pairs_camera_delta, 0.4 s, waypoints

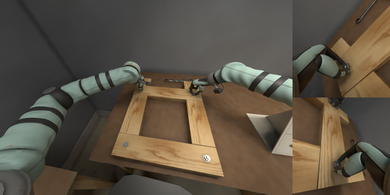R 276 -26 569, 3 68 73, -70 -51 50, 6, tips 11 26 104, 13 51 104, 5 37 53. L -30 -57 610, 4 67 74, -19 73 -66, 5, tips 13 -27 104, 13 -51 106, 6 -37 56. Base. Camera 461, -3 -68 -74

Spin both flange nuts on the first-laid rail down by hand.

R: position x=+1 y=+0 z=+1 rotation rx=+1.2 ry=+20.0 rz=+21.6 grip=-6 thumb thumb_x=+4 thumb_y=+10 thumb_z=-3 index index_x=+1 index_y=-8 index_z=-2 middle middle_x=+0 middle_y=+0 middle_z=+0 | L: position x=+1 y=+0 z=+1 rotation rx=+1.1 ry=+20.0 rz=+21.4 grip=-5 thumb thumb_x=+0 thumb_y=-12 thumb_z=-4 index index_x=+2 index_y=+13 index_z=-4 middle middle_x=+0 middle_y=-1 middle_z=-2 | base forward=+0 left=+0 turn_left=+0.0
